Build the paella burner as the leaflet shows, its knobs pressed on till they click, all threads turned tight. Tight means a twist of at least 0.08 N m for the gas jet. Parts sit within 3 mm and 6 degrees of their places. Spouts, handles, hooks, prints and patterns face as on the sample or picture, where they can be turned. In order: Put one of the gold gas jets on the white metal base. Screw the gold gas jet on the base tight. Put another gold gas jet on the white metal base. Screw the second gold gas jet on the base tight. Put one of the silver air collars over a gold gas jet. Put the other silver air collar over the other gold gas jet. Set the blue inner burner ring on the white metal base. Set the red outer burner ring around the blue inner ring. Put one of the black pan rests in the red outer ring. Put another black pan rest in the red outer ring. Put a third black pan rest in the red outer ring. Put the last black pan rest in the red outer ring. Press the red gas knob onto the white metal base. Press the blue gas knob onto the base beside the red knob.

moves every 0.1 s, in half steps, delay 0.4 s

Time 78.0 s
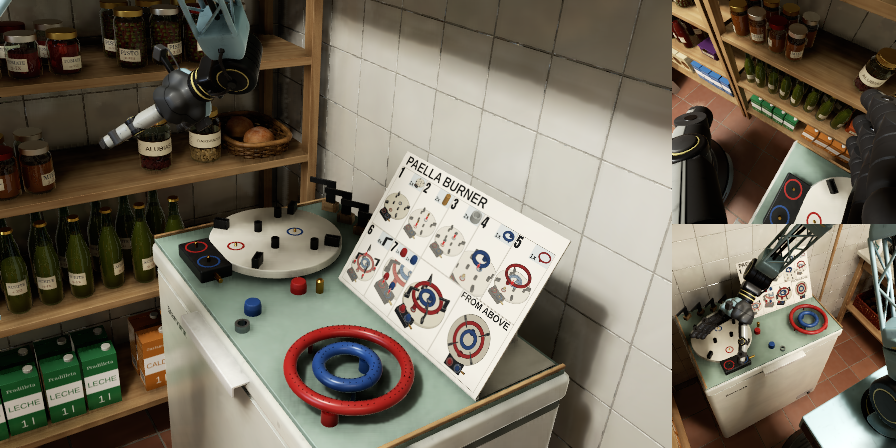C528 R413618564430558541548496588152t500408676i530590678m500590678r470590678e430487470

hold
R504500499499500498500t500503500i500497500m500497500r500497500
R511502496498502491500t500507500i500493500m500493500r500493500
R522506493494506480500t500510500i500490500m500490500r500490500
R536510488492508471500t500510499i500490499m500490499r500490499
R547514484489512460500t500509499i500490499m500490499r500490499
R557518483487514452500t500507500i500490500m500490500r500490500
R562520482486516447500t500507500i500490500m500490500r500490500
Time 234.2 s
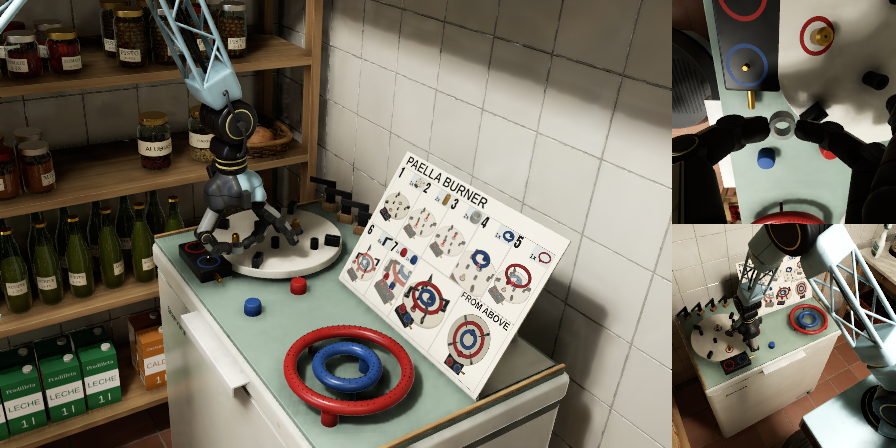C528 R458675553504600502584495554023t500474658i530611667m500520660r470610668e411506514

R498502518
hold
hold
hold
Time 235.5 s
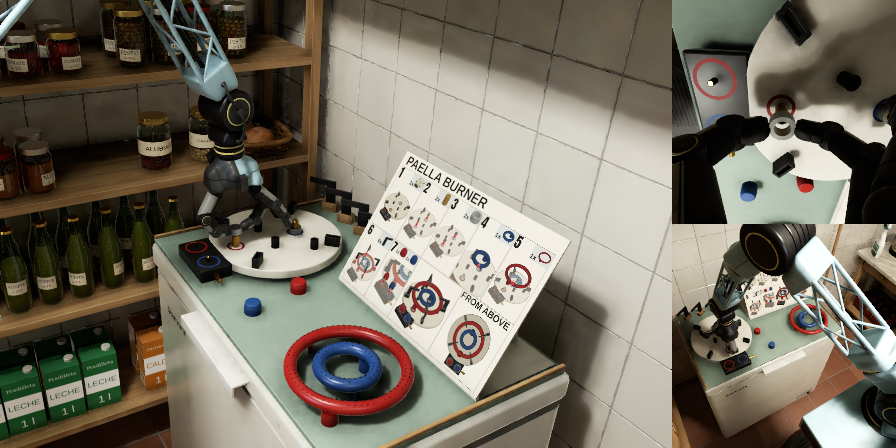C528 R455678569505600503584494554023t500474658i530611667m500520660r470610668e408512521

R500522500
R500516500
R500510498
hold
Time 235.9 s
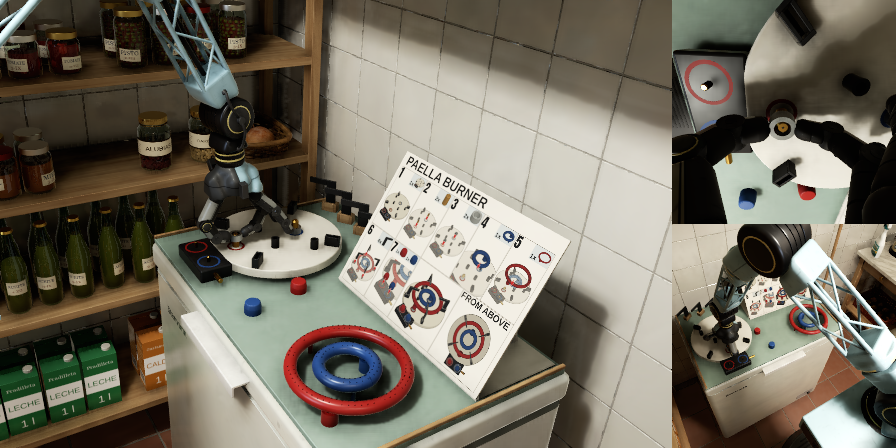C528 R455682569505600503584494554023t500474658i530611667m500520660r470610668e410515523

hold
hold
R500500500t500501499m500498499
Rt500499500m500499500
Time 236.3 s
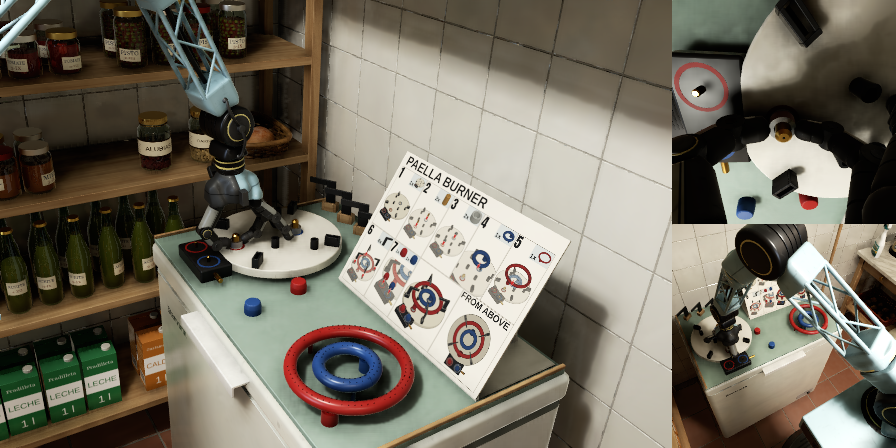C528 R455685569505600503584494554023t500474658i530611667m500520660r470610668e410517524

Rm500501500
Rt500499500
Rt500499500m500501500
Rt500498500m500502500
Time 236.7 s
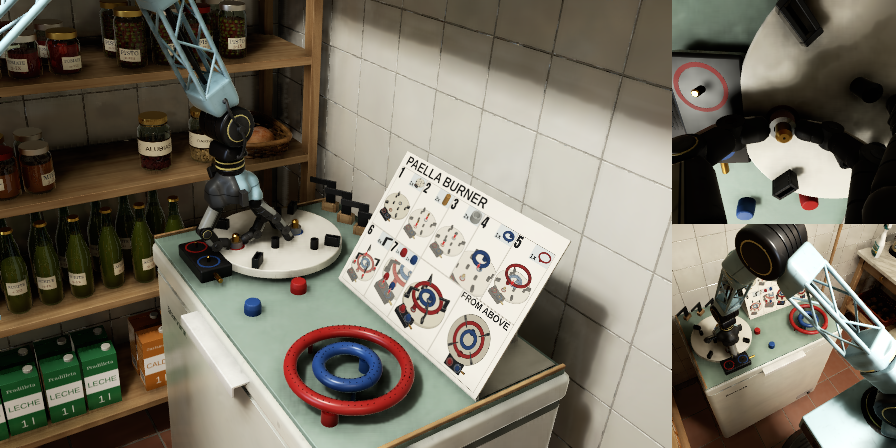C528 R455685569505600503584494554024t500474658i530611667m500521660r470610668e410517524

Rt500495500i500501499m500505500r500501499
Rt500496500i500507495m500506499r500507495
Rt500498500i500509494r500510493
Rt500501500i500510493m500502500
Rt500501500i500507495r500507495
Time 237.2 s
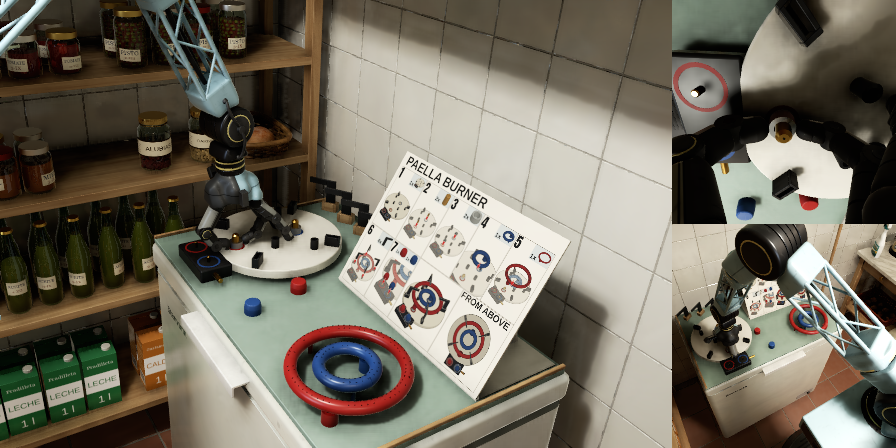C528 R455685569505600503584494554029t500471658i530611667m500524661r470610667e410517524

Ri500504496r500505496
Ri500502498r500504497
hold
hold
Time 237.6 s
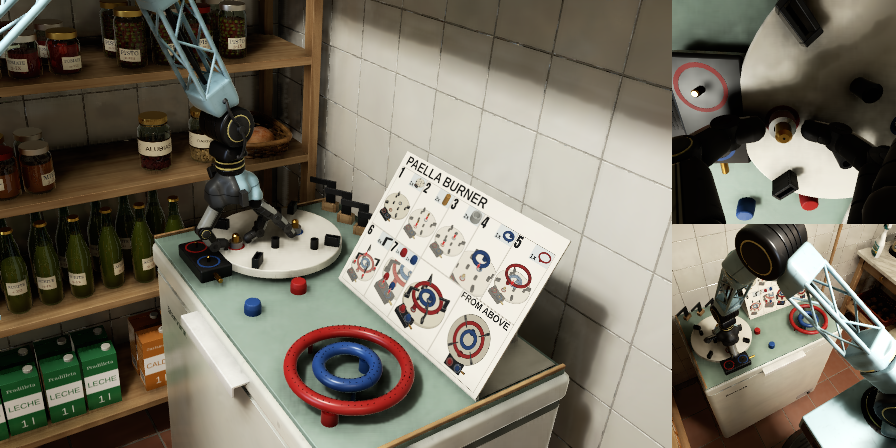C528 R455685569505600503584494554035t500470658i530621660m500528660r470620661e410517524

hold
R500494500
R500486500
R500474500
R500466498
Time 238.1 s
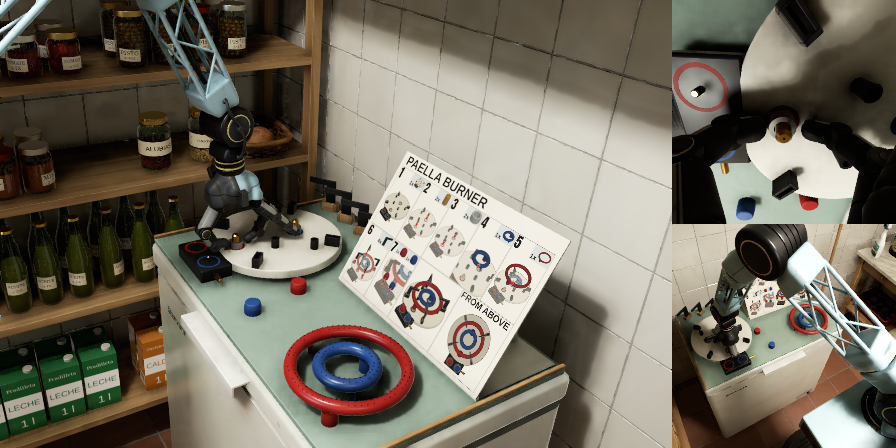C528 R455685569505600503584494554034t500470658i530624657m500528660r470625657e410517524

R500460500
R500460500
R500468500
R500480498
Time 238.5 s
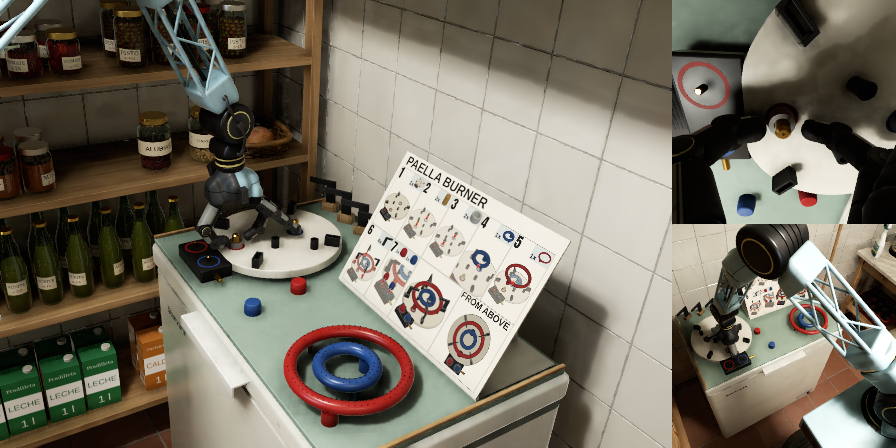C528 R455682569505600503584494554034t500470658i530624657m500528660r470625657e409514522

R500492498
hold
hold
hold
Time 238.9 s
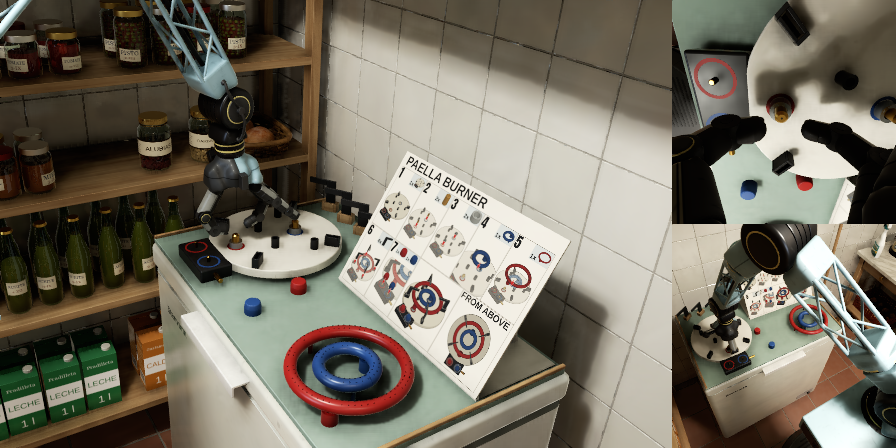C528 R455674569505600503584494554034t500470658i530624657m500528660r470625657e407510520

Rt500498503i500499501m500502502r500498501
Rt500486512i500491507m500515512r500491507
Rt500465520i500479515m500538519r500480514
Rt500446516i500471518m500548515r500472517
Rt500454507i500475514m500540506r500475514
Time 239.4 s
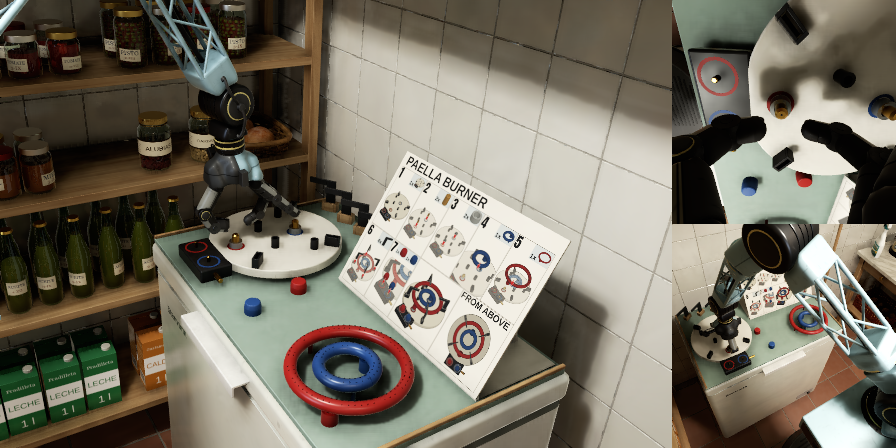C528 R455674569505600503584494554037t500469659i530624658m500529662r470623659e407509520

Rt500472498
Rt500487497i500494503m500513498
Rt500494498
Rt500497499
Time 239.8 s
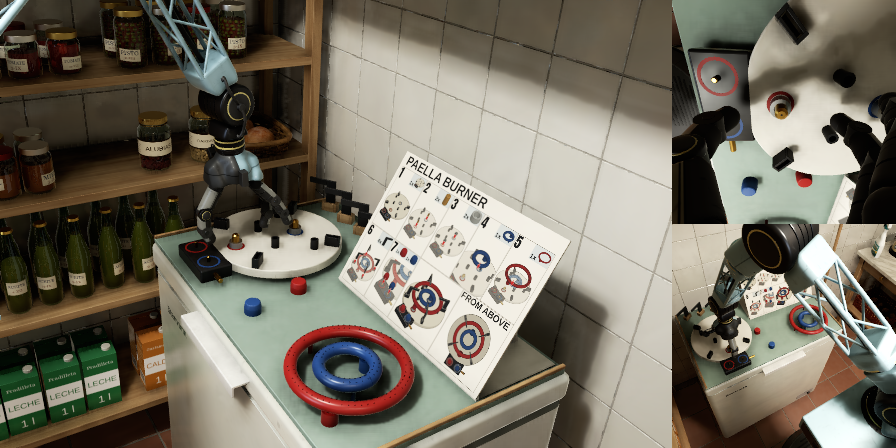C528 R455674569505600503584494554143t500415679i530594677m500581680r470594676e407509520

R503498495500502500500t500503499i500496500m500497499r500496500
R509496486502504499500t500507500i500493500m500493500r500493500
R520494468506508493500t500509500i500491500m500490500r500491500
R533492448509512490500t500510500i500490500m500490500r500490500
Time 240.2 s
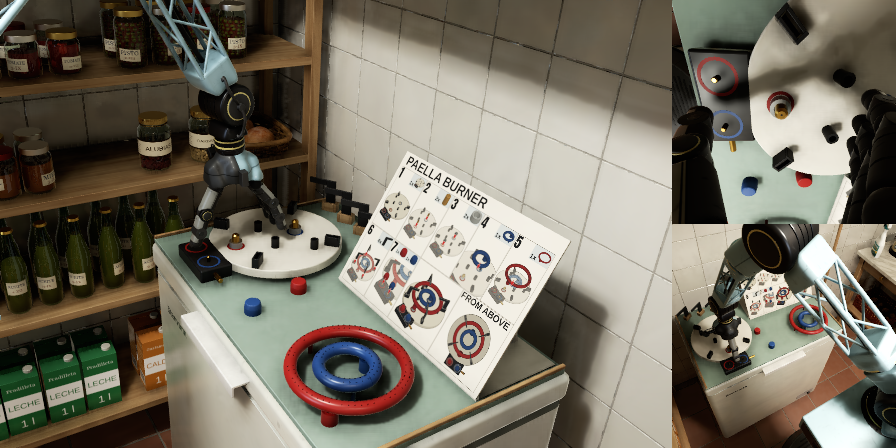C528 R455674569505600503584494554152t500408676i530591678m500590678r470591678e407509520

R545490430513516489500t500509499i500490499m500490499r500490499
R555490416515520487500t500508499i500490499m500490499r500490499
R558488411518522486500t500506500i500490500m500490500r500490500
R553488414516520485500t500506500i500490500m500490500r500490500
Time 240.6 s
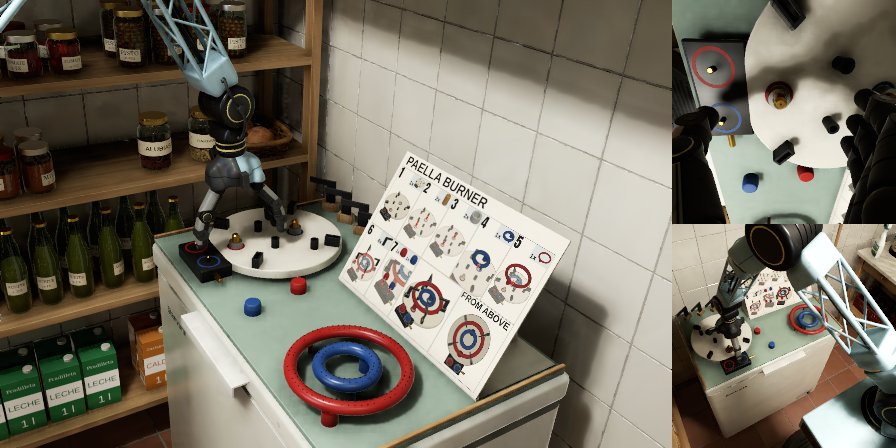C528 R459673564509599506587489549138t500418677i530580679m500579679r470580679e408507516

R552488420515518487500t500507500i500489500m500489500r500489500
R552492420515518489500t500508499i500489500m500489500r500489500
R555492414512520491500t500509499i500489500m500489500r500489500
R558494411510520494500t500509499i500489500m500489500r500489500
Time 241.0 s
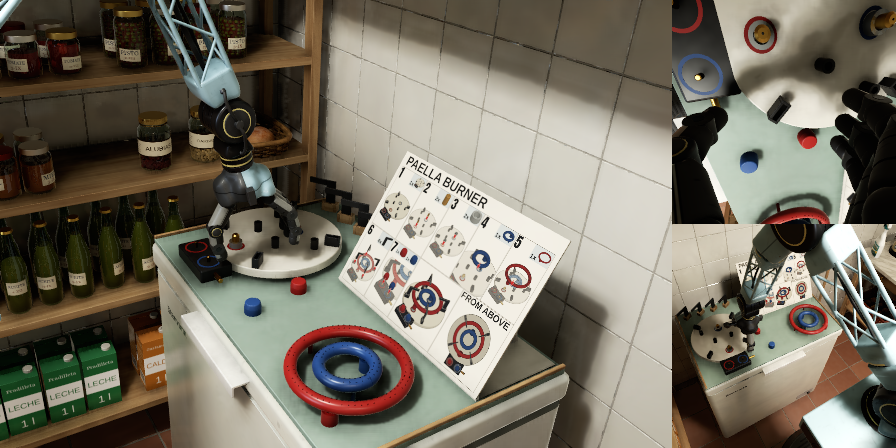C528 R471671546521596516591475533114t500427676i530565678m500564678r470565678e417500504

R560496411507522496500t500509500i500488500m500488500r500489500
R562500410505522497500t500510500i500488500m500488500r500489500
R561500407500524498500t500510500i500488500m500488500r500488500
R562500410500524500500t500510500i500489500m500489500r500488500
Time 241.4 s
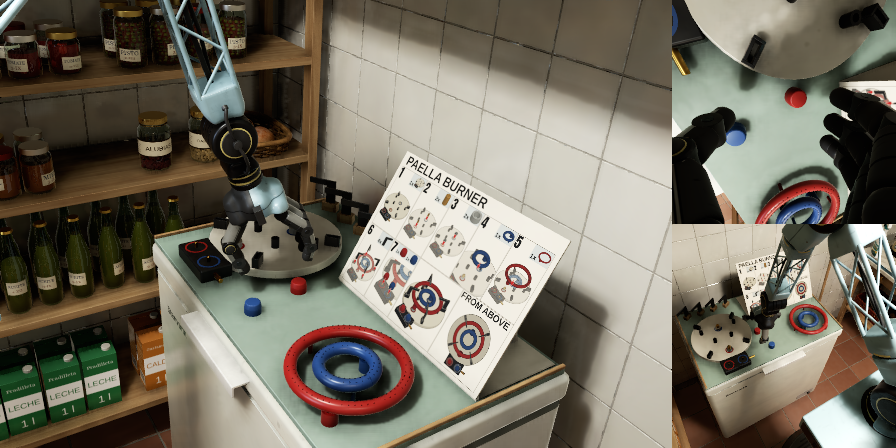C528 R483669529529593520593467518090t500437676i530551678m500551678r470551678e429497489

R562500410498524500500t500510500i500489500m500489500r500488500
R565502408496522501500t500511500i500489500m500489500r500488500
R562502410493522503500t500512500i500495500m500495500r500495500
R562504412493524504500t500512500i500495500m500495500r500495500
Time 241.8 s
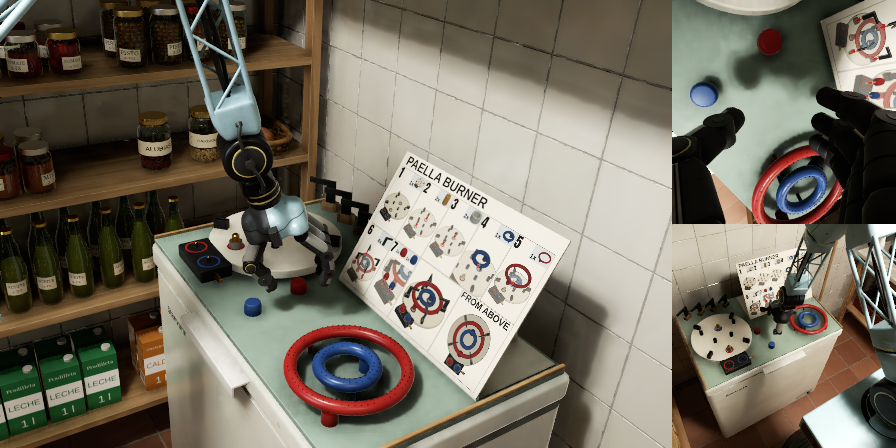C528 R494669513533593517594466504068t500447676i530539678m500538678r470539678e437496478

R564506410491526504500t500512500i500496500
R565506408489526504500t500512500
R561504414487524503500t500505499i500496499m500496499r500496499
R556504421487522503500t500501500i500499500m500499500r500499500
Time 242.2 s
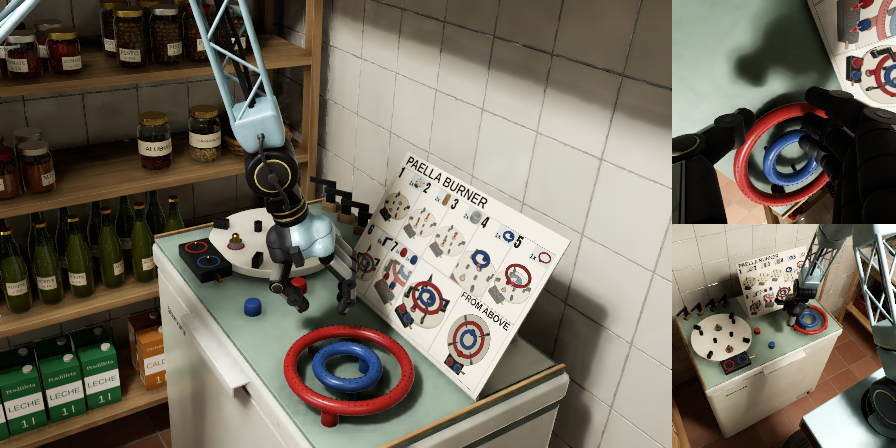C528 R506670495533594509594468490046t500459676i530530678m500529678r470529678e441498474

R549504429489520502500t500502500
R537504447492514500500t500505499i500499500m500499500r500499500
R524502467494510499500t500514496i500493498m500494498r500493498
R510500484t500501500i500501500m500501500r500501500
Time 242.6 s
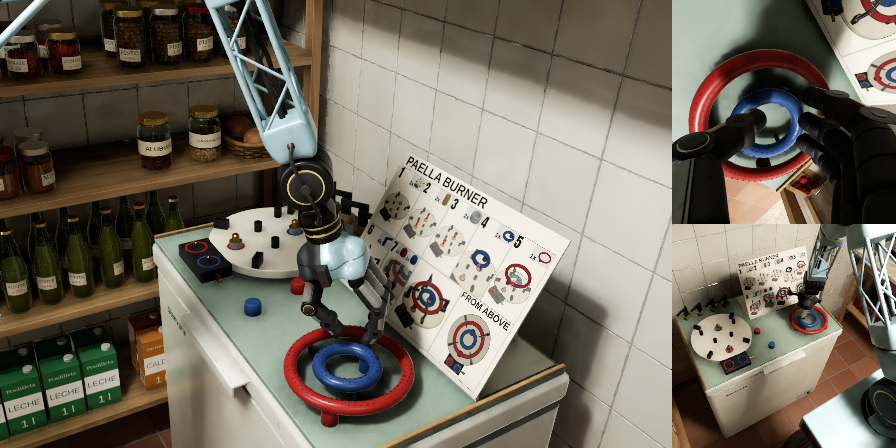C528 R520671475530595495592470475034t500468676i530526678m500525678r470526678e444503478

R505498495498502500500
Rt500495502r500504501
hold
R498502501
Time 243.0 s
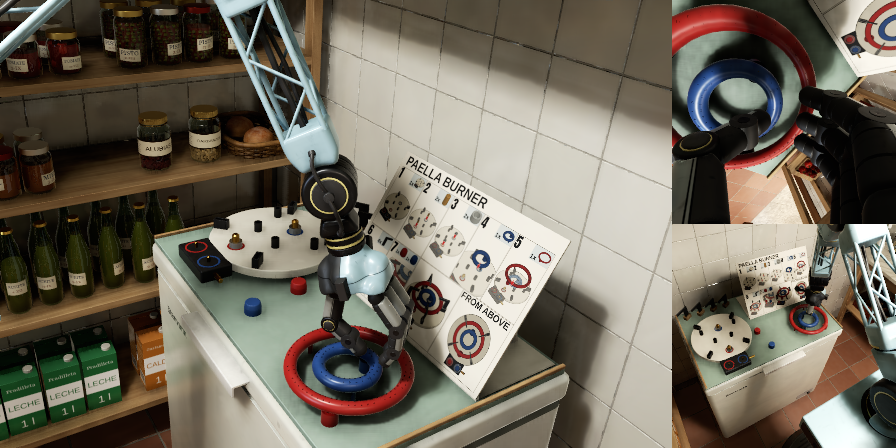C528 R524671469530595491590469471023t500476674i530522677m500523677r470523677e445506481

hold
hold
hold
R498502501
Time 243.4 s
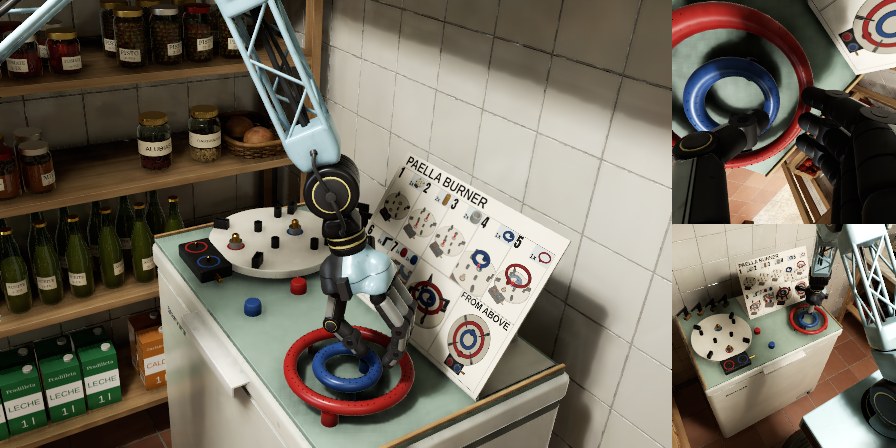C528 R525671469530595490590469471031t500471676i530526678m500526678r470526678e445506482

hold
R500500500
hold
hold
R500504500
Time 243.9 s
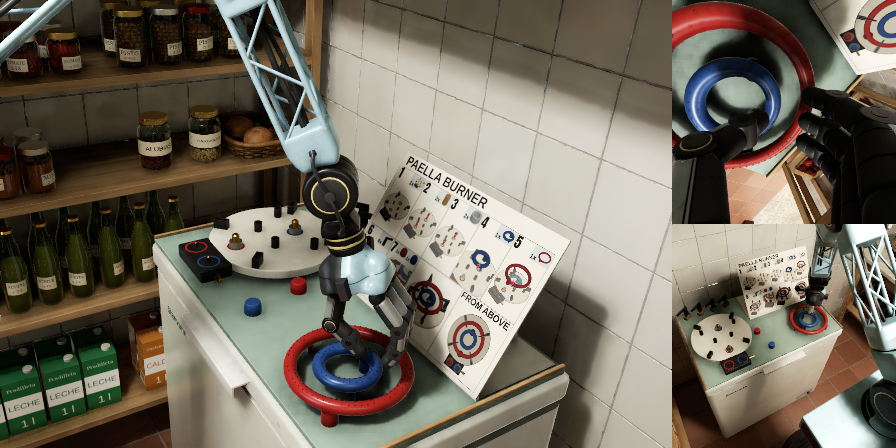C528 R524672469530595490590469471031t500471676i530526678m500526678r470526678e445506482

R500508500
R502516500
R502524500
R502534500
R502540500
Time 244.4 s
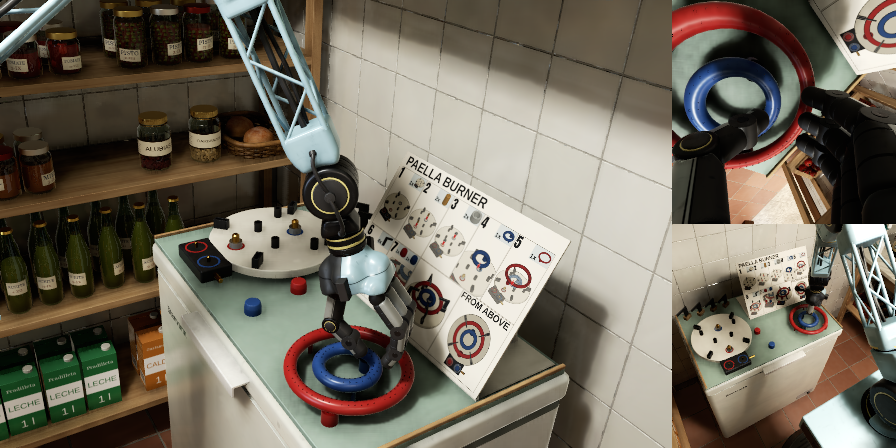C528 R524672469530595490590469471031t500471676i530526678m500526678r470526678e445507482

R500538500
R500532500
R500520500
R500512500
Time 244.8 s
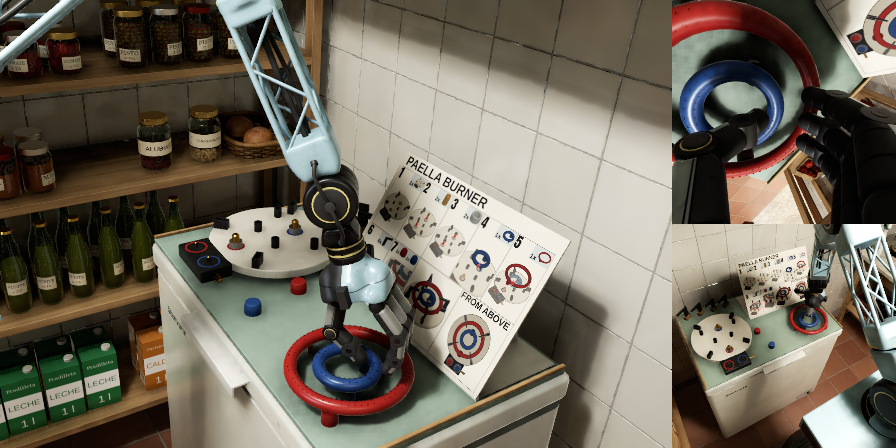C528 R525677469530595490590469471031t500471676i530526678m500526678r470526678e449511482

R500504500
hold
hold
hold
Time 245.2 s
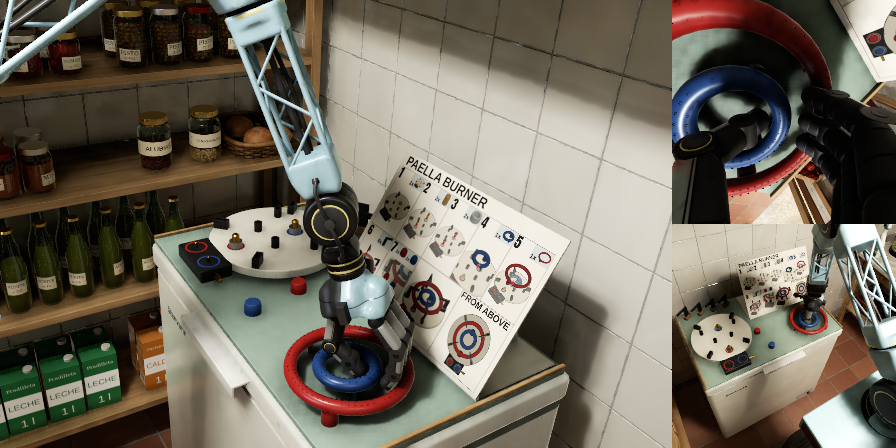C528 R525683469530595490590469471031t500471676i530526678m500526678r470526678e452514482

Ri500501501
R502498500
hold
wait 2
Rt500503500i500497500m500497500r500497500
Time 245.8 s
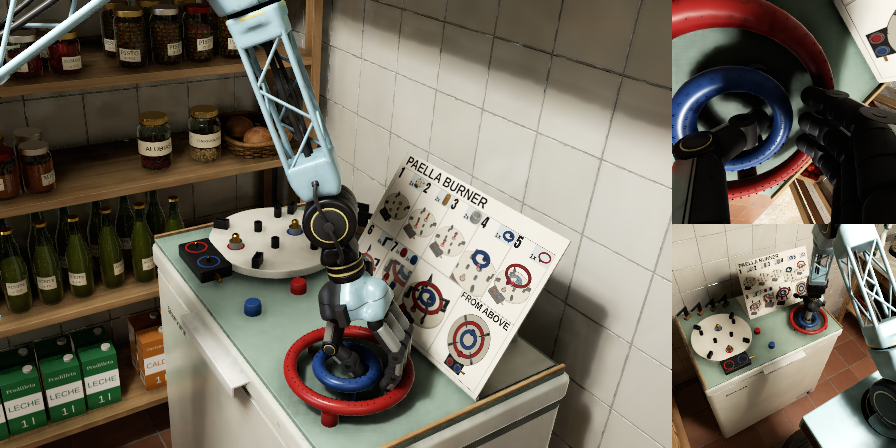C528 R525683469530595490590469471031t500471676i530525678m500526678r470526678e452514482

Rt500506500i500493500m500494500r500494500
Rt500510500i500490500m500491500r500491500
Rt500511500i500495500m500489500r500489500
Rt500498500i500495500m500495500r500495500
Ri500496500m500501500r500495500
R500500498t500513495i500494498m500493497r500496498
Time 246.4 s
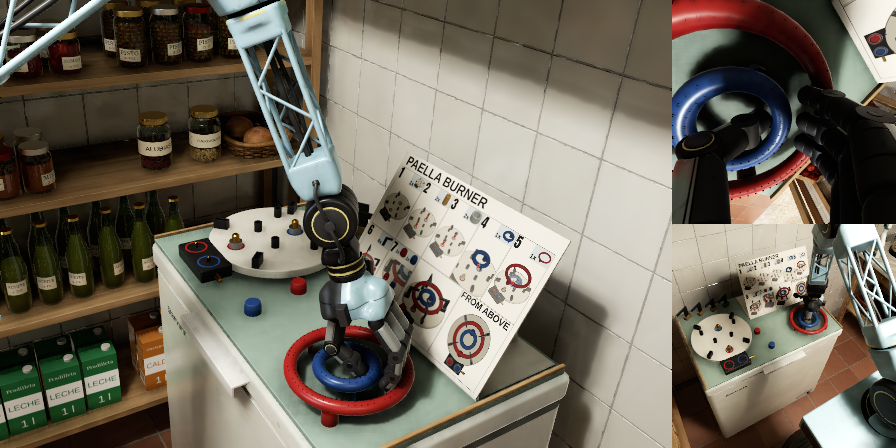C528 R525683469530595490590469471022t500476676i530519678m500521678r470521678e452514482

Rt500527489i500489495m500486495r500490496
Rt500535483i500485493m500481492r500486493
Rm500479492
Rr500486494
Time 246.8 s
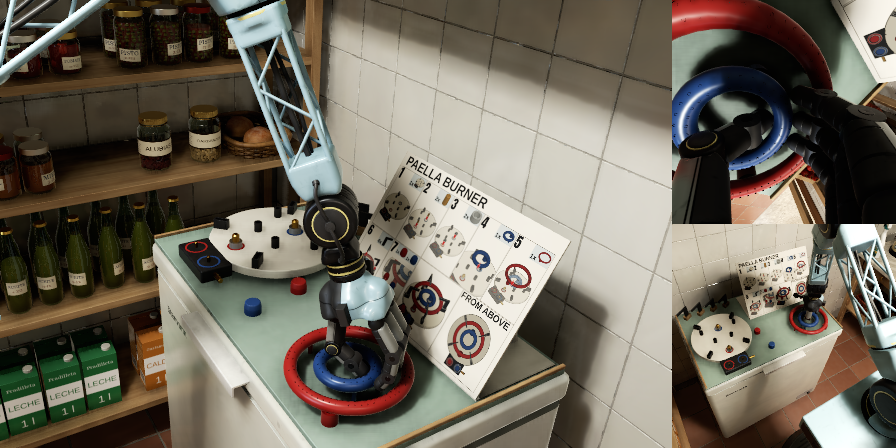C528 R525683469530595490590469471018t500477676i530514678m500519678r470513678e452514482

Rt500531484m500478491
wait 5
R498498501
hold
hold
hold
R500494500
